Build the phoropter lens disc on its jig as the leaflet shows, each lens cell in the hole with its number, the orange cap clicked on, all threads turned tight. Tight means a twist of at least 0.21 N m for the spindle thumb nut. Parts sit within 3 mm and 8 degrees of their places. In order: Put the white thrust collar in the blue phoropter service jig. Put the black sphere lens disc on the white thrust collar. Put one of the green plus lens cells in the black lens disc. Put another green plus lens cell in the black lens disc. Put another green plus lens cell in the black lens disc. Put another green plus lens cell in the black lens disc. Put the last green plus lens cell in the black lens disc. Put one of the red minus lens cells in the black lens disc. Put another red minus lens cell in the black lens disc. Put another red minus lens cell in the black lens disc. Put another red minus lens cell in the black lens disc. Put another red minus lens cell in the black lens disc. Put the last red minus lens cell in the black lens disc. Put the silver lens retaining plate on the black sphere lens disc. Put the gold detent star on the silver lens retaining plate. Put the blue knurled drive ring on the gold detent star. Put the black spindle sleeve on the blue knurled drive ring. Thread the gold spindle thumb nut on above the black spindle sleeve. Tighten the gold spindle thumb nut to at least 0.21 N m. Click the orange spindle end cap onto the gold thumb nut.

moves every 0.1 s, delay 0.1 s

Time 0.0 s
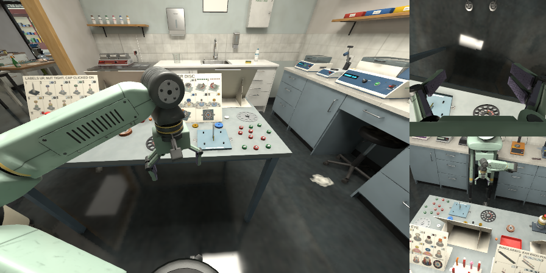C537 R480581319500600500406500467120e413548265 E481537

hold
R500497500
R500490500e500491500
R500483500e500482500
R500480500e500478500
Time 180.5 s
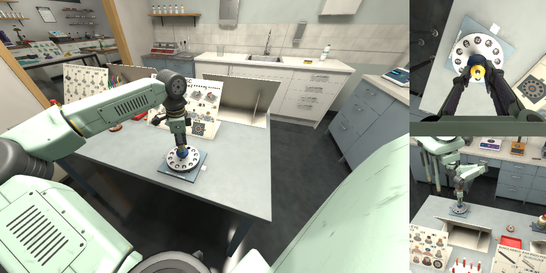C540 R477594351501600500484500599028e417546284 E466540

R499502500500544501500e497519508
R499503501500554501500
R499503501500556500500e498512504
R499503501500556500500e499504501
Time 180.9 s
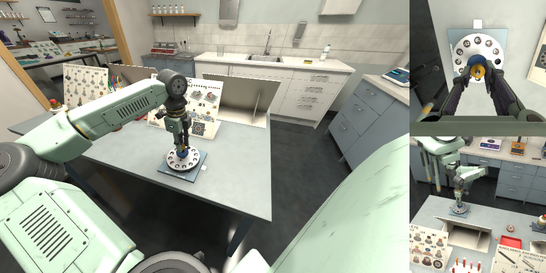C540 R477594351500600500553500585028e416552287 E466540

R499503501500555501500e499504501
R499503501500556500500e500500500
R499503501500556500500
R499503501500556500500e500500500
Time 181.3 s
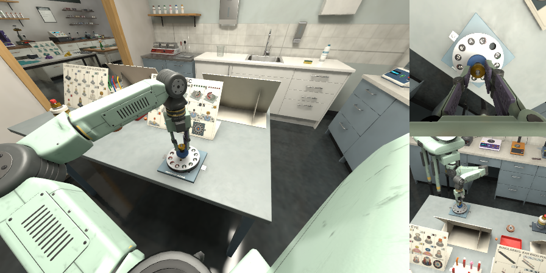C540 R477594351500600500598500520028e416553287 E466540

R500503501500557500500
R500503501500555500500e500500500
R500503501500557500500e500499499
R500503501500556500500e499502500
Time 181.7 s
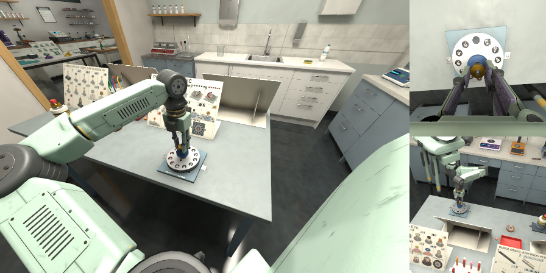C540 R477594351500600500580500441028e416553287 E466540

R500503501500556500500e499502500
R500503501500555500500e499500499
R500503500500556500500e500497498
R500503500500556500500
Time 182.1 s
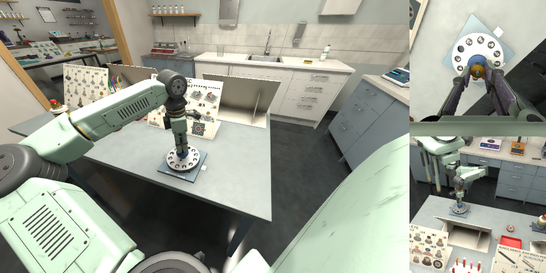C540 R477595351500600500511500401028e416552287 E466540

R500503500500555500500e500499499
R500503500500555500500
R500503500500555500500e500501500
R500503500500556500500e500500500
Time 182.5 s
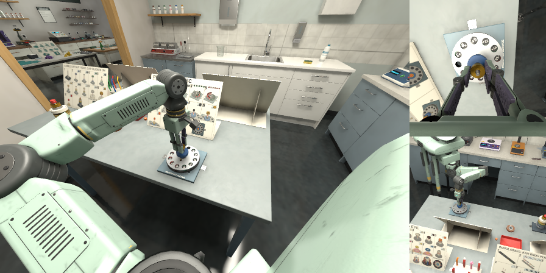C540 R477594351500600500434500425028e416553287 E466540

R500503500500556500500e499503500
R500503499500556500500e499500499
R500503499500555500500
R500503499500556500500e499509503
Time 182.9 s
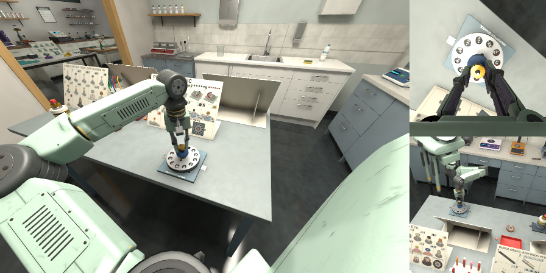C540 R477595351500600500400500497028e415554287 E466540

R499503500500552500500e500500499
R499503500500533500500
hold
hold
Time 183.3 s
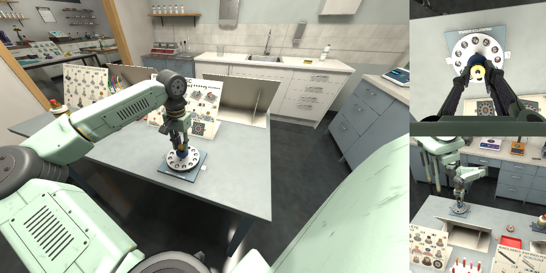C540 R477595351500600501411500545028e415554287 E466540

hold
R499503500499500500510
hold
hold
hold
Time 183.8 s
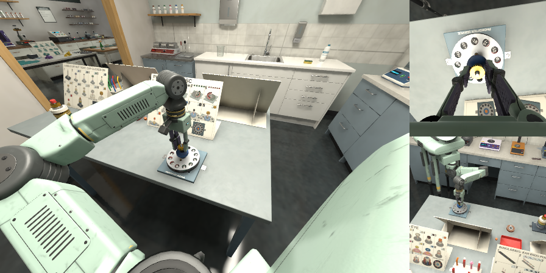C540 R476595351500600500411501545037e415554287 E466540

R501499500501488501500
R501499500500465501500
R500499500500448500500e503479492
R500499500500443499500
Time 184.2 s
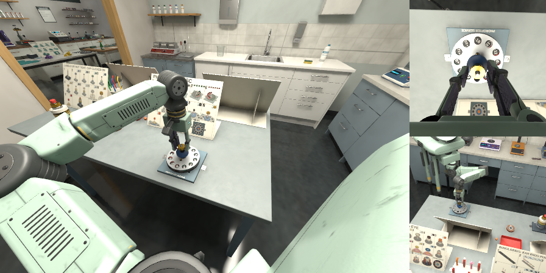C540 R477595351500600500401500512038e416549285 E466540

R500500500500443500500
R500500501500442500500e502493497
R500500500500443500500e500499499
R500500500500443500500e499502500
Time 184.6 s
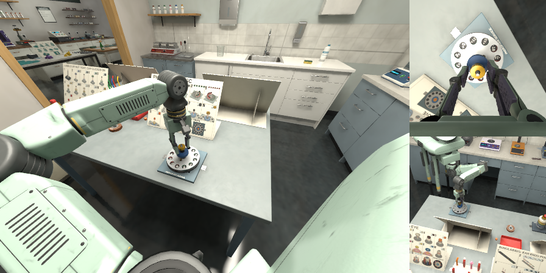C540 R477595351500600500426500433038e417544284 E466540

R500500500500442500500e500497498
R500500500501442500500e500499499
R499500500500441500500e499503501
R500500500500443500500e499503501
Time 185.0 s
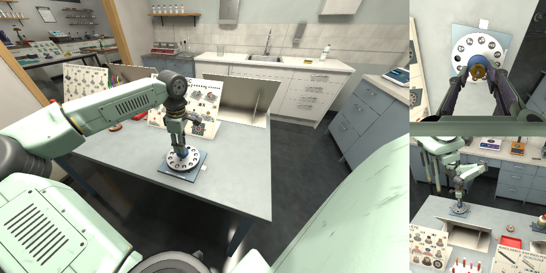C540 R477595351500600500503500400038e417545284 E466540

R500500500500442500500e500500500
R500500500500443500500e500498499
R500500500500443500500e500499499
R500500500500442500500e500499499
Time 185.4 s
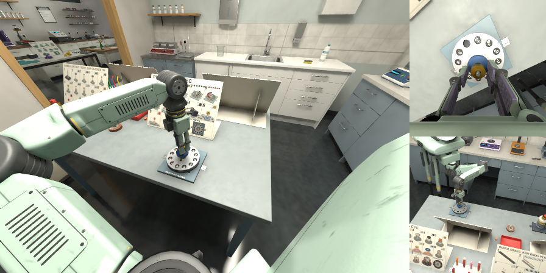C540 R476595351500600500579500438038e417544283 E466540

R500500500500443500500e499504501
R500500500500443500500e500499499
R500501500500442500500e500500500
R500500499500441500500e500499499
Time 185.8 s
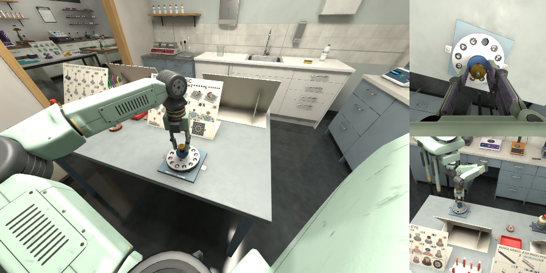C540 R476595351500600500598500519038e417544283 E466540

R500500500500442500500e499503501
R500500500500443500500e501498500
R500500500500442500500e500501501
R500500499500443500500e501498499
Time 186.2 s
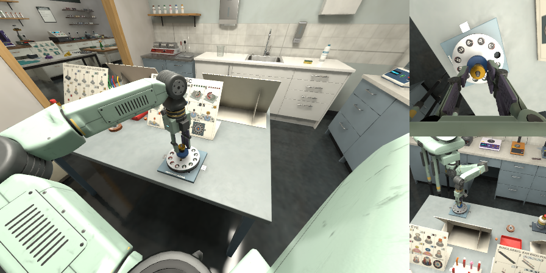C540 R476595351500600500549500587038e417544283 E466540

R500500500500442500500e500501501
R500500500500442500500
R501500500500455500462e503490497
R500500500500477500500
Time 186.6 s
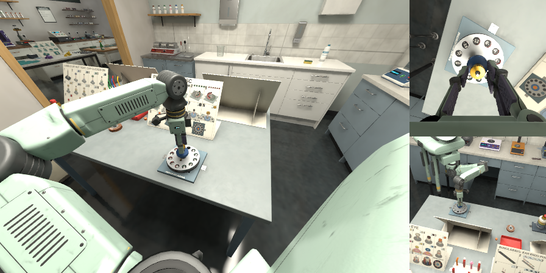C540 R477595351500600500468500595038e418542282 E466540

hold
hold
hold
hold
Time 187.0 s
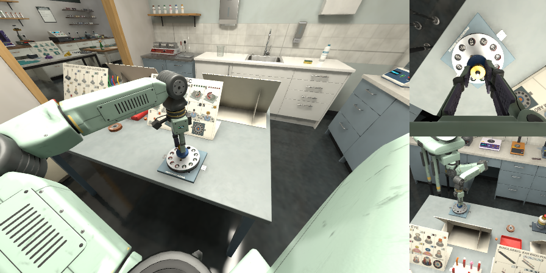C540 R477595351500600500458500591028e418542282 E466540

hold
hold
R500501500500524500500
R500501500500548500500
R500501500500557500500
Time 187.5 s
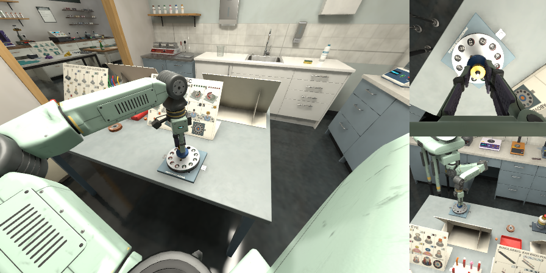C540 R477595351500600500480500598028e417545284 E466540

R499501500500558500500e495524509
R499501500500557500500
R499501500500558500500e499508503
R500501500500558500500
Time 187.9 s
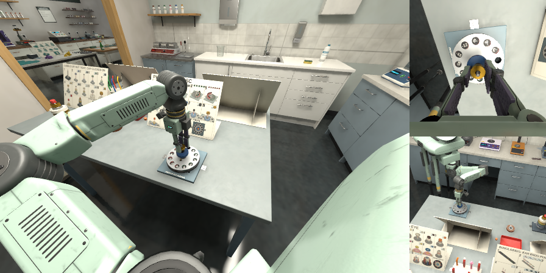C540 R477595351500600500562500579028e416552286 E466540

R500501500500557500500e500501500
R499501500500557500500e500500500
R499501500500557500500e499502500
R499501500500558500500e500500500
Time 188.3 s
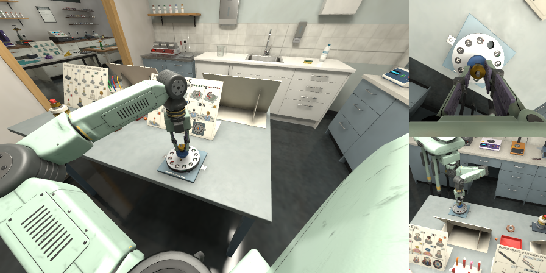C540 R476595351500600500600500506028e415553287 E466540

R499501500500558500500e500500500
R499501500500557500500e500498499
R499501500500559500500
R499501500500557500500e500499499
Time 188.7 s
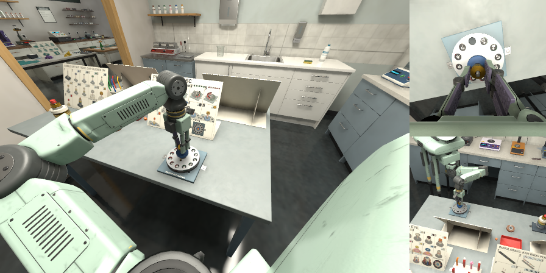C540 R477595351500600500569500428028e415554287 E466540

R499501500500558500500
R499501500500557501500e500498499
R499501501500558501500e500499500
R499501500500558500500e501496499
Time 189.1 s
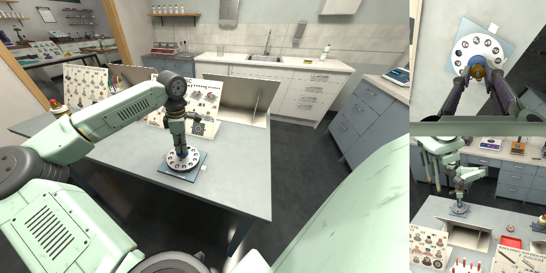C540 R477595351500600500490500401028e416553287 E466540

R499501501500558500500e500499499
R499501500500557500500e500500500
R499501500500558500500e500500500
R499501500501557500500e499505501
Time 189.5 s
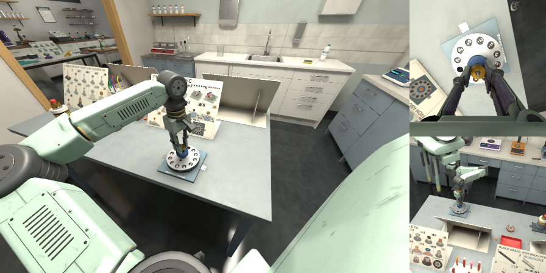C540 R477595351500600500418500443028e416553287 E466540

R499501500501557500500e500500499
R500501501500559500500
R500501501500555500500
R499501501500534500500e499508503
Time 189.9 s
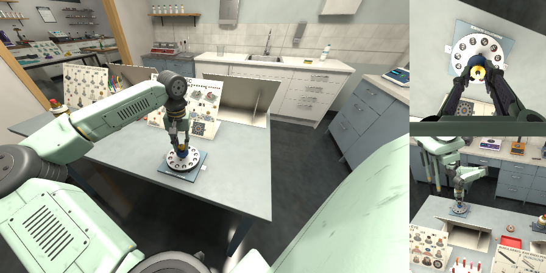C540 R477595351500600500403500525028e415556288 E466540

R499501500501512500500
hold
hold
R500501501500499500510
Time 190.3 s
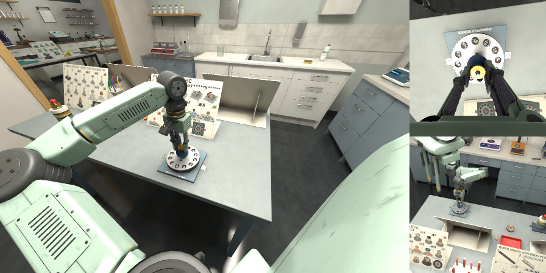C540 R477595351500600500410500544028e415556288 E466540

hold
hold
hold
R500500499500496500500
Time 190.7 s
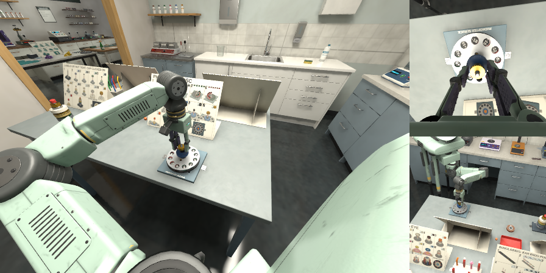C540 R477596351500600500410500543038e415556288 E466540

R500500500500476500500
R500499500500455500500
R500499500500444500500
R500500500500443500500
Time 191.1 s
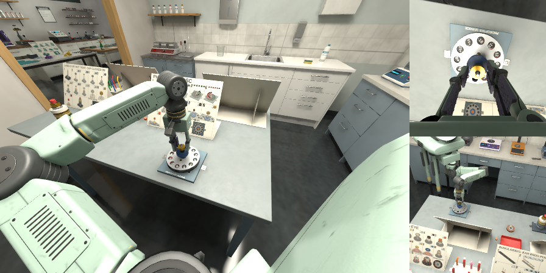C540 R477595351500600500400500499038e416551286 E466540

R500500501500444500500
R500499501500443500500
R500499500500441500500e501492496
R499500500500441500500e500498498
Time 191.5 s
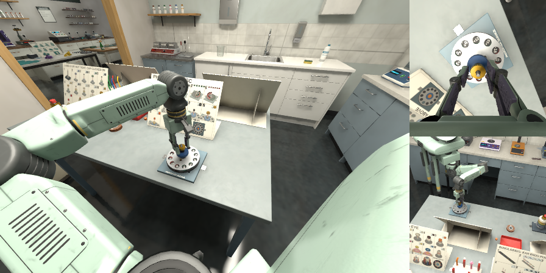C540 R477595351499600500435500424038e417544284 E466540

R500501500500443499500e499502500
R500500500500443500500e498504501
R500500500500442500500e499501500
R500500500500442500500e500500499
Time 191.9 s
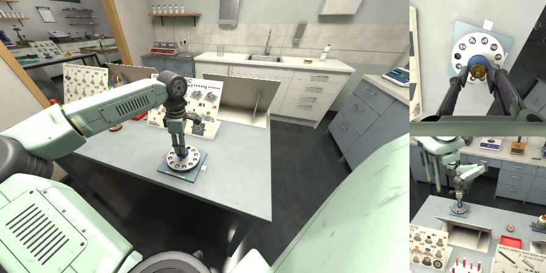C540 R477596351500600500516500401038e417545284 E466540

R500500500500443500500e500499499
R500500500500444500500e500500500
R500500500500443500500e500498499
R500500500500441500500e500499499
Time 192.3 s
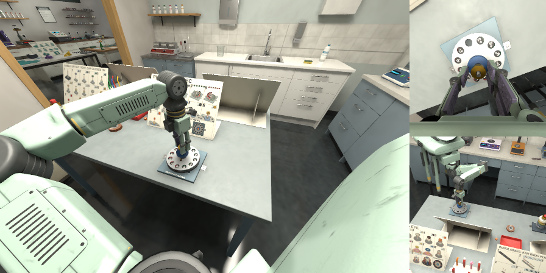C540 R476595351500600500584500447038e417544284 E466540

R500500499500441500500e500499499
R500500499500443500500e499504501
R500500500500444500500e500500500
R500500500500443500500e500501501
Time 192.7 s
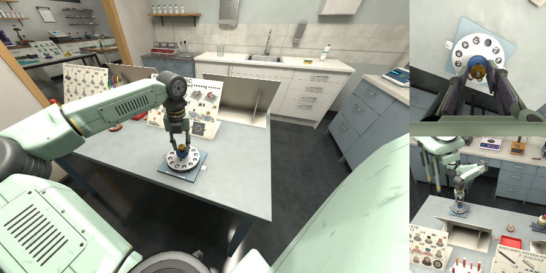C540 R477595351500600500595500530038e417545283 E466540

R500499500500442501500e501496499
R500500500500441500500e500501501
R500500500500443500500e500500500
R500500500500442500500e499503501
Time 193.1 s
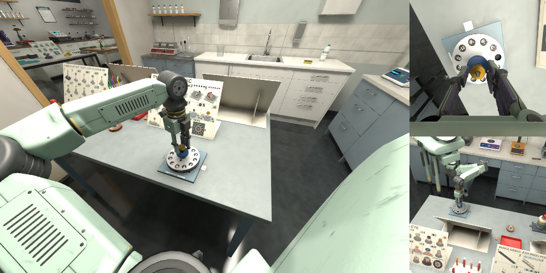C540 R476596351500600500539500592038e417545283 E466540

R500500500500443500500
R501500500500447500462e504487495
R500500500500467500500
R500500500500487500500
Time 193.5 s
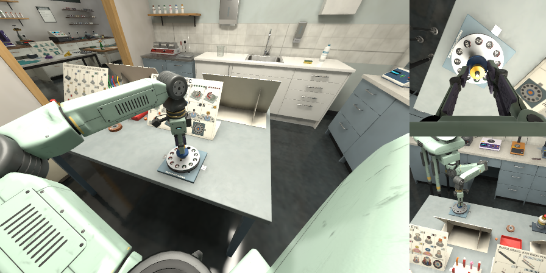C540 R477595351500600500462500592036e418541282 E466540

hold
hold
hold
hold
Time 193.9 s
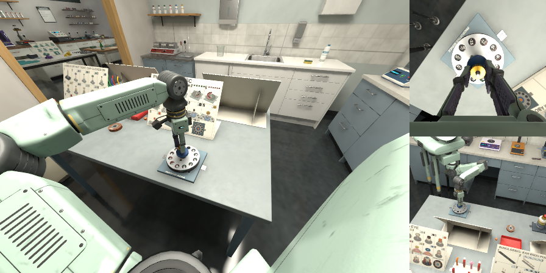C540 R477595351500600500457500591028e418541282 E466540

hold
R500500501500524500500
R499501501500548500500
R499501501500558500500
R499501501500559500500
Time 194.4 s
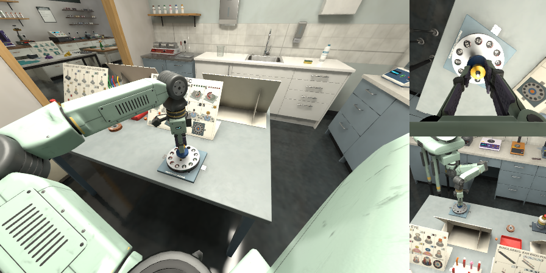C540 R477595351500600500501500600028e417546284 E466540

R500501501500559500500e495525509
R500501500500557500500e497519507
R499501500500557500500e499505502
R499501500500559500500
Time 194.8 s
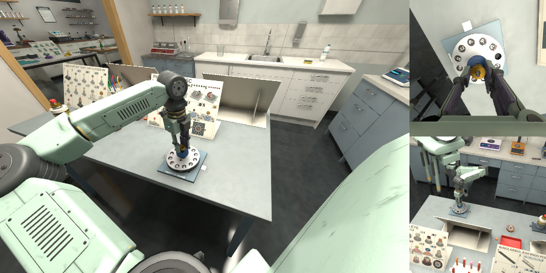C540 R477595351500600500577500564028e416553287 E466540

R499501500500557500500e500499499
R500501501500558500500
R500501500500557500500e501496499
R499501500500557500500
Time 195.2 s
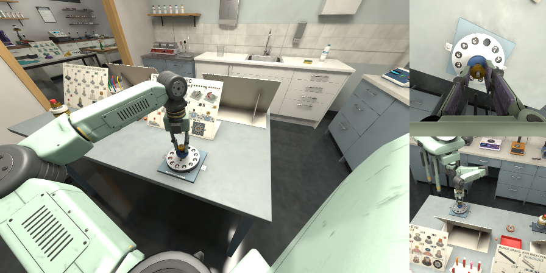C540 R477596351500600500599500483027e415553287 E466540

R499501500500558500500e500498499
R499501500500558500500e501500501
R499501500500557501500e501500501
R499501500500557501500e501500501
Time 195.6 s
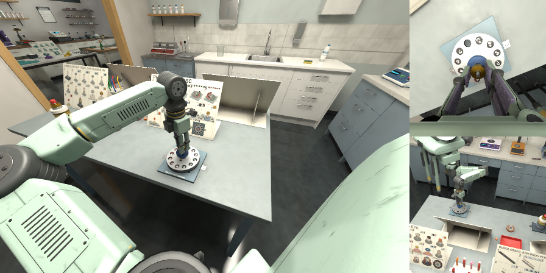C540 R477596351500600500552500415027e415553287 E466540

R499501500500558500500e501498500
R499501500500558500500e500498499
R499501500500557501500
R499501500500557501500e500500500
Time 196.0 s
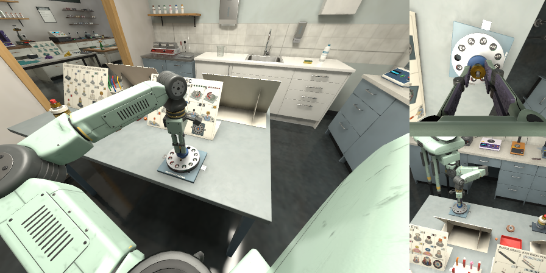C540 R477596351500600500469500405027e415554287 E466540

R499501500500558500500
R499501500500558500500e500497498
R499501501500557500500
R499501501500556500500e500499500
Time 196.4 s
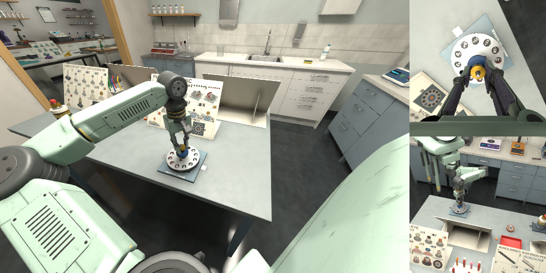C540 R477596351500600500407500463027e415554287 E466540

R499501501500557500500e500498499
R499501500501554500500
R499501501501533500500
R499501501500512500500
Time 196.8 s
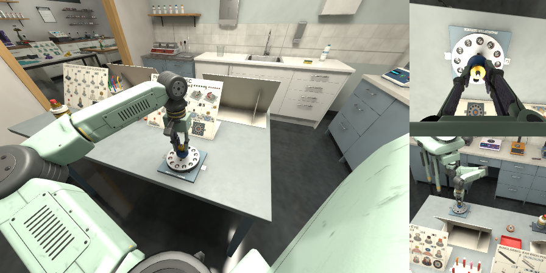C540 R477596351500600500408500540028e415556288 E466540

hold
hold
R499501501500500500510
hold
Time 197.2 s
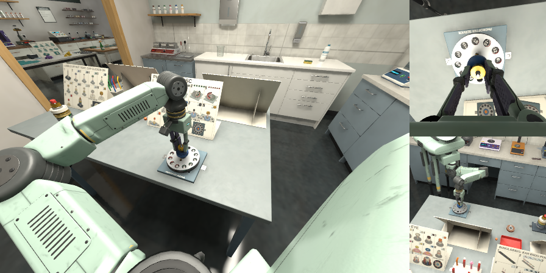C540 R477596351500600500410500544028e415556288 E466540

hold
hold
hold
hold
R501500500500487500500
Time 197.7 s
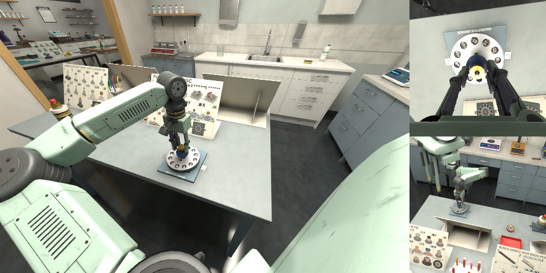C540 R476596351500600500410500544038e415556288 E466540

R501499500500464500500
R500499500500448500500
R499500500500443500500
R500500500500442500500e505476491
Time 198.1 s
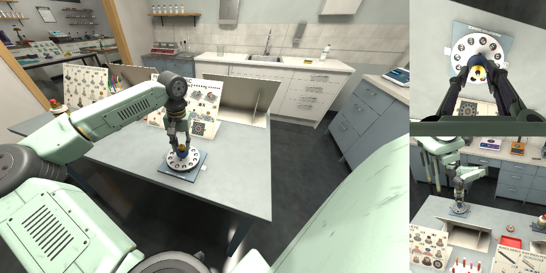C540 R477596351500600500401500489038e416550285 E466540

R500500500500442500500e504481493
R500499500500443500500e501493497
R500500500500443500500e500499499
R500500501500442500500e500501500
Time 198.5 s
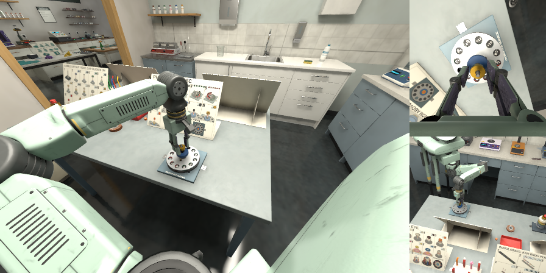C540 R477596351500600500443500418038e417545284 E466540

R500500500500442500500e500499499
R500500500500443500500e499500499
R500500500500442500500e498504501
R500500500501443500500e499502500
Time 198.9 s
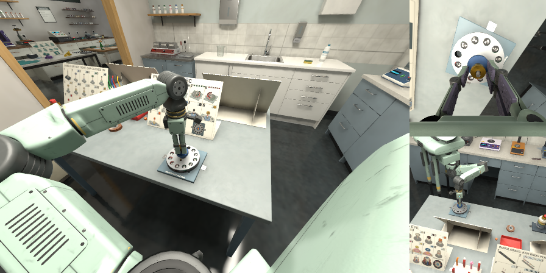C540 R476596351500600500526500403038e417545284 E466540

R500500500500443500500e499501499
R499500500500443500500e501497499
R500500500500442500500e500500500
R500500500500443500500e500498499
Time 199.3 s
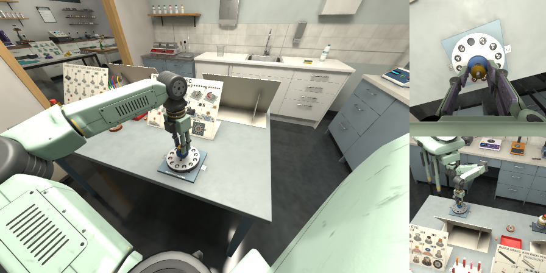C540 R476596351500600500590500457038e417545283 E466540

R500500500500444500500e500500500
R500500500500443500500e500498499
R500500500500443500500e499504501
R500500499500442500500e500499499
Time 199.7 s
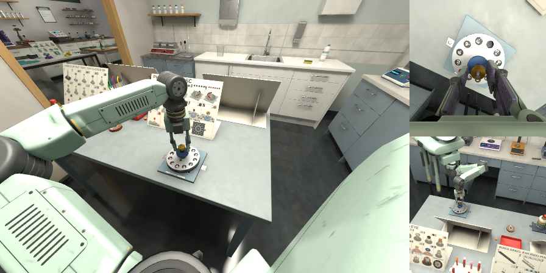C540 R476596351500600500592500540038e417545283 E466540

R500500500500442500500e500501500
R500499500500443500500e501497499
R501500500500444500500e500501501
R500500500500442500500e501496499
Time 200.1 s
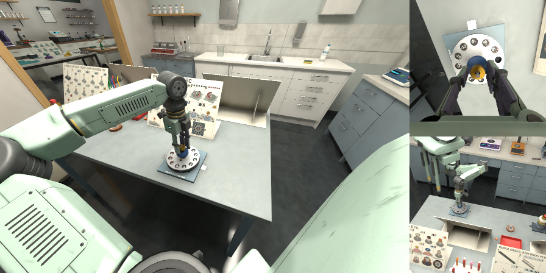C540 R476596351500600500529500596038e417544283 E466540

R500500500500442500500
R500500500500455500462
R500500500500478500500
R500500500
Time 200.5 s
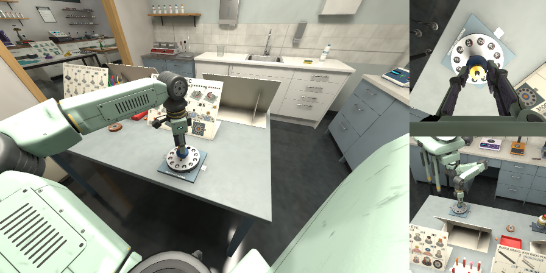C540 R477596351500600500459500591036e419539282 E466540

hold
hold
hold
hold
